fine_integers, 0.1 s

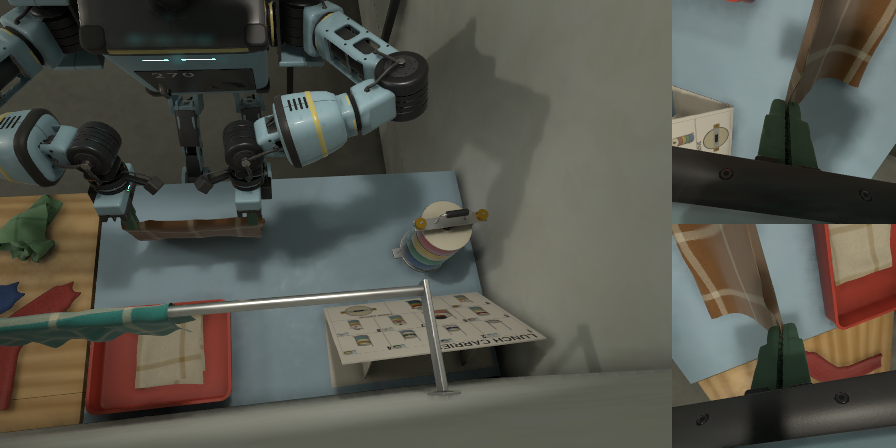R 466 -139 231, 29 -1 -96, 96 -4 29, 2. L 475 112 229, 29 -1 -96, -96 3 -29, 2. Base. Camera 831 164 1106, -35 14 -93, 12 99 10
46610,-13855,23060,21022,20250,2989,179,47529,11167,22945,-20349,20964,-3061,179,0,0,0

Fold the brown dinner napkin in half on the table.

48614,-14013,21263,21075,20300,2910,34,49532,11009,21148,-20381,21025,-2975,37,1,1,0
